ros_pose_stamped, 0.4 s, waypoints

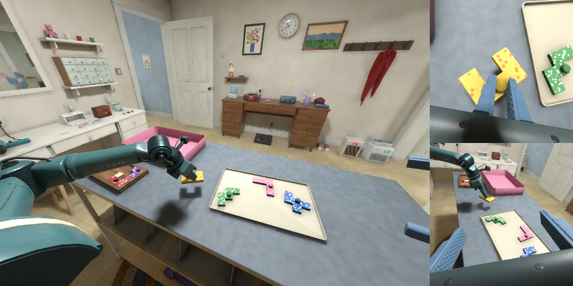R 363 -176 324, 39 88 -28, 88 -28 38, 110. L 482 298 93, 50 -14 -86, -26 -96 1, 16. Base. Camera 113 36 487, 80 35 -48, 40 -92 0
right_pose: {position: {x: 0.3628, y: -0.1762, z: 0.3239}, orientation: {x: -0.569, y: -0.560, z: -0.560, w: 0.220}}
right_gripper: {position: 0.1100}
left_pose: {position: {x: 0.4823, y: 0.2985, z: 0.0932}, orientation: {x: 0.955, y: -0.128, z: 0.266, w: 0.040}}
left_gripper: {position: 0.0163}
base: {forward: 0.0000, left: 0.0000, turn_left: 0.000}

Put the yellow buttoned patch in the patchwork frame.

left_pose: {position: {x: 0.4566, y: 0.4528, z: 0.0909}, orientation: {x: 0.963, y: 0.048, z: 0.266, w: -0.013}}
left_gripper: {position: 0.0065}
base: {forward: -0.0001, left: 0.0002, turn_left: 0.000}
